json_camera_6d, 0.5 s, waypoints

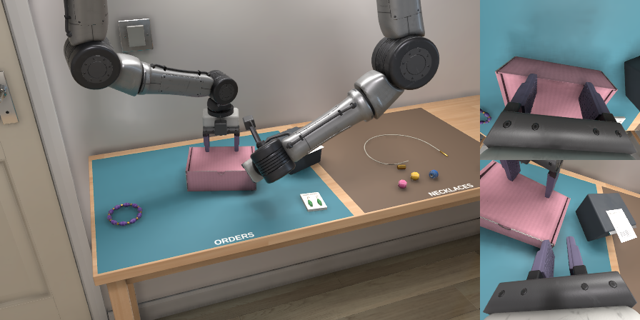R 50 8 1061, -11 4 99, 82 -56 11, 24. L -51 -42 1185, 1 84 55, 100 -2 1, 70. Base. Camera 650, -1 -86 -52
{"right": {"position": [0.050, 0.008, 1.061], "rotation": [-0.561, -0.827, -0.030, 0.821, -0.561, 0.109], "gripper": 0.024}, "left": {"position": [-0.051, -0.042, 1.185], "rotation": [-0.017, -0.548, 0.836, 1.000, -0.016, 0.011], "gripper": 0.070}, "base": [0.000, 0.000, 0.000]}

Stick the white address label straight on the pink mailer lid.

{"right": {"position": [0.102, -0.001, 1.077], "rotation": [-0.790, -0.573, -0.216, 0.570, -0.817, 0.083], "gripper": 0.024}, "left": {"position": [-0.052, -0.062, 1.180], "rotation": [-0.017, -0.390, 0.921, 1.000, -0.014, 0.012], "gripper": 0.026}, "base": [0.000, 0.000, 0.000]}
